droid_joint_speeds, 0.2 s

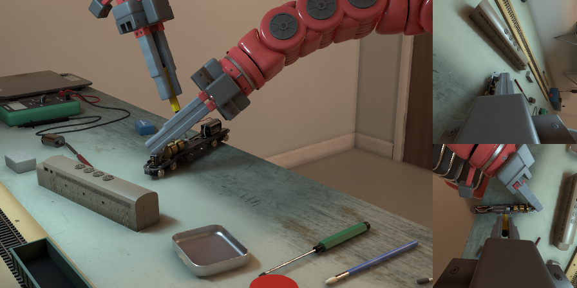R joints 62 25 -29 0 3 -31 -110, 589 -250 955, -15 28 -95, 96 28 -7, 10. L joints -28 9 -10 15 -48 -13 110, 653 -186 899, 79 -22 -57, 44 -45 78, 0. Torso joints 829. Camera 991 447 1140, -54 -78 -32, -82 58 -3

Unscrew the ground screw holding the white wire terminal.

[-0.02, 0.00, 0.00, 0.00, -0.01, 0.00, 1.76, 0.99, 0.00, 0.00, 0.00, 0.00, 0.00, 0.00, 0.00, 1.00, 0.000]
